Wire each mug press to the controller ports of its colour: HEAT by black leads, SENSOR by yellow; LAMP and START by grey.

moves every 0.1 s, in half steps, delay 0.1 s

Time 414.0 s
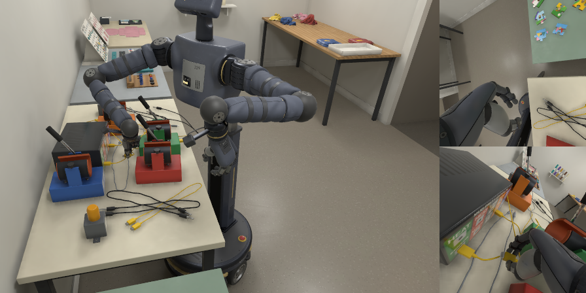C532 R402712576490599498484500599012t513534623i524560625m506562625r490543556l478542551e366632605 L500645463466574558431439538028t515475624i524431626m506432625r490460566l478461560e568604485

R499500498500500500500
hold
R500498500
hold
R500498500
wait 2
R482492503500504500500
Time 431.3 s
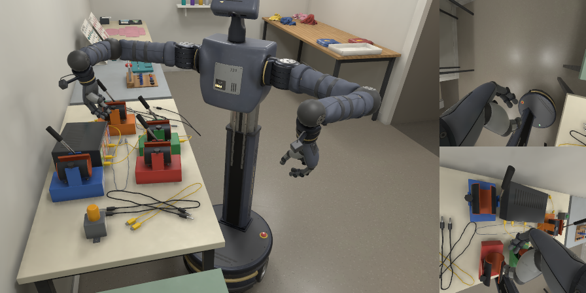C532 R388645549566574490439561550032t515523624i524570625m506571625r490540566l479539559e384602621 L549645456457574552426438527028t515475624i524431626m506432625r490460566l478461560e613603489

B549496427
B545497434
B540497442
B534498450
L505498502 B528498459
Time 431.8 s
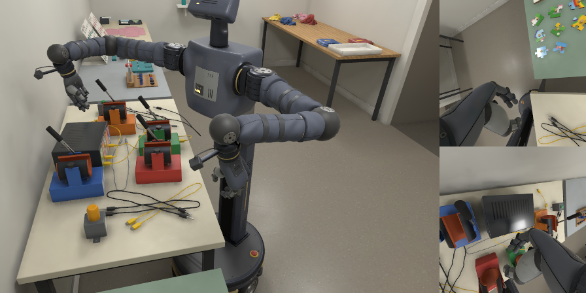C532 R367645564562574475452562563032t515523624i524570625m506571625r490540566l479539559e380602633 L503645437470574560434439543028t515475624i524431626m506432625r490460566l478461560e577603457

R503498501 B521499471
L505498502 B513499482
B505499493
R506496499 L510498502
hold
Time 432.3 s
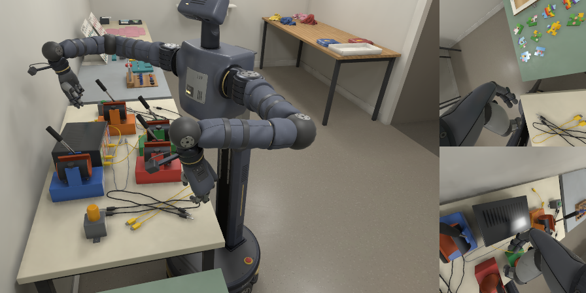C532 R360645569560574470457562566032t515523624i524570625m506571625r490540566l479539559e379602639 L486645432475574562437439548028t515475624i524431626m506432625r490460566l478461560e557603444

hold
hold
hold
hold
hold
